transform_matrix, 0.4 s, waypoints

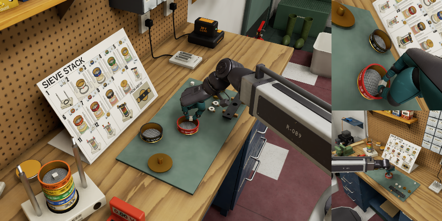R 604 -191 59, 7 -12 -99, 84 55 -1, 0, tips 16 35 122, 16 58 122, 7 32 70, -8 29 64, -17 31 56. Base. Camera 166 541 794, 46 -62 -64, -80 -60 0
matrix: -0.546 0.835 0.071 0.604 0.826 0.550 -0.123 -0.191 -0.142 -0.008 -0.990 0.059; gripper: 0.000; thumb: 0.016 0.035 0.122; index: 0.016 0.058 0.122; middle: 0.007 0.032 0.070; ring: -0.008 0.029 0.064; little: -0.017 0.031 0.056
base: 0.000 0.000 0.000

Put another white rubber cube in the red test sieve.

matrix: -0.522 0.850 0.068 0.608 0.841 0.526 -0.123 -0.183 -0.141 -0.008 -0.990 0.049; thumb: 0.017 0.042 0.120; index: 0.017 0.053 0.121; middle: 0.007 0.032 0.071; ring: -0.008 0.028 0.064; little: -0.017 0.031 0.057
base: 0.000 0.001 0.000
